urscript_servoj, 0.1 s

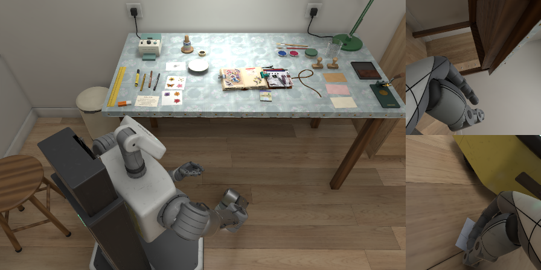R joints 38 10 -76 29 -95 77 27, 392 -95 8, -2 0 -100, -99 10 2, 0, tips 18 42 122, 20 55 123, 7 47 73, -11 45 65. L joints -17 30 -37 140 120 4 2, 358 5 503, 18 -89 42, -98 -15 10, 2, tips 16 -37 134, 17 -64 136, 7 -47 80, -11 -44 71. Torso joints 246. Camera -190 -584 1666, 46 48 -75, 71 -70 0
servoj([0.6642, 0.1725, -1.3253, 0.5069, -1.6623, 1.3466, 0.4741]) # right
rq_move(255) # right
set_thumb([0.018, 0.042, 0.122]) # right
set_index([0.020, 0.055, 0.123]) # right
set_middle([0.007, 0.047, 0.073]) # right
set_ring([-0.011, 0.045, 0.065]) # right
servoj([-0.3025, 0.5158, -0.6487, 2.4449, 2.0965, 0.0700, 0.0344]) # left
rq_move(250) # left
set_thumb([0.016, -0.037, 0.134]) # left
set_index([0.017, -0.064, 0.136]) # left
set_middle([0.007, -0.047, 0.080]) # left
set_ring([-0.011, -0.044, 0.071]) # left
set_torso([0.246])

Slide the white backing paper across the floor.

servoj([0.6647, 0.1792, -1.3254, 0.5213, -1.6617, 1.3497, 0.4816]) # right
set_thumb([0.018, 0.044, 0.121]) # right
set_index([0.021, 0.053, 0.122]) # right
set_ring([-0.011, 0.045, 0.064]) # right
rq_move(249) # left
set_thumb([0.016, -0.037, 0.135]) # left
